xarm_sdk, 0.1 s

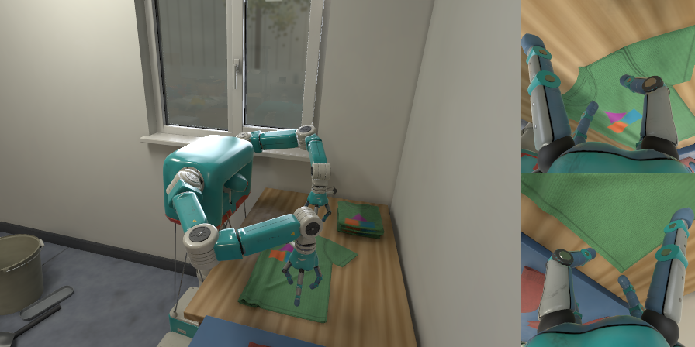R 507 -372 903, 0 0 -100, 100 8 0, 49, tips 0 -31 123, 93 0 111, 0 31 123, -90 0 114. L 476 35 902, 1 0 -100, 100 7 1, 48, tips 0 31 123, 94 0 111, 0 -31 123, -95 0 110. Base. Camera 624 -1112 1560, -31 87 -38, 94 34 3
right.set_servo_cartesian([507.3, -371.6, 903.5, 179.8, 0.0, 94.4])
right.set_gripper_position(329)
right.move_thumb(0.0, -31.2, 122.9)
right.move_index(93.2, 0.0, 111.2)
right.move_middle(0.0, 31.0, 122.9)
right.move_ring(-90.2, 0.0, 113.6)
left.set_servo_cartesian([476.1, 35.4, 901.7, 179.7, 0.0, 94.2])
left.set_gripper_position(324)
left.move_thumb(0.0, 30.7, 123.0)
left.move_index(93.6, 0.0, 110.9)
left.move_middle(0.0, -30.8, 122.8)
left.move_ring(-95.0, 0.0, 109.7)
base.move(0.0, 0.0, 0.0)

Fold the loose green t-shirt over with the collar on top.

right.set_servo_cartesian([508.2, -374.1, 886.4, 179.8, 0.0, 94.4])
right.set_gripper_position(332)
right.move_thumb(0.0, -31.8, 122.8)
right.move_index(96.4, 0.0, 108.1)
right.move_middle(0.0, 31.1, 122.9)
right.move_ring(-94.0, 0.0, 110.2)
left.set_servo_cartesian([476.0, 35.9, 883.7, 179.7, 0.0, 94.2])
left.set_gripper_position(326)
left.move_thumb(0.0, 31.2, 123.1)
left.move_index(96.6, 0.0, 107.9)
left.move_middle(0.0, -31.1, 122.9)
left.move_ring(-96.1, 0.0, 108.8)
